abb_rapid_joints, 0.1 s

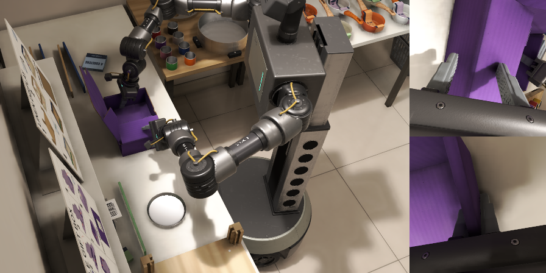R joints 82 23 -99 84 -65 -19 -44, 620 -159 20, 30 7 -95, 22 -97 0, 9. L joints 87 34 -109 119 -30 -34 -3, 528 72 90, 48 -51 -72, 19 -74 65, 55. Torso joints 712. Base. Camera 580 1294 1675, -13 -60 -79, -99 14 6
T_ROB_R: MoveAbsJ [82.4,22.8,-99.1,84.4,-64.9,-19.1,-44.2], vmax, fine, tool0;
T_ROB_R: g_MoveTo 8.9;
T_ROB_L: MoveAbsJ [86.7,34.2,-109.4,119.3,-30.2,-34.1,-2.6], vmax, fine, tool0;
T_ROB_L: g_MoveTo 55.1;
Set_torso [712.5];
Set_base [0.0,0.0,0.0];

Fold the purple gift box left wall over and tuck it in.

T_ROB_R: MoveAbsJ [80.8,23.8,-99.7,85.1,-61.4,-22.1,-45.3], vmax, fine, tool0;
T_ROB_R: g_MoveTo 0.0;
T_ROB_L: MoveAbsJ [90.9,25.9,-111.2,114.6,-41.7,-31.7,6.8], vmax, fine, tool0;
T_ROB_L: g_MoveTo 52.5;
